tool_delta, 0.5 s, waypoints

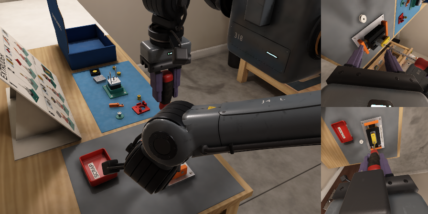R 11 350 522, 0 100 0, 90 0 45, 30. L 2 483 442, 8 71 70, 7 -71 70, 60. Base. Camera 595, 0 60 80, 100 0 0

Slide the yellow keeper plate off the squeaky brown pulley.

R499499500500500629470 L500500500 B500500500
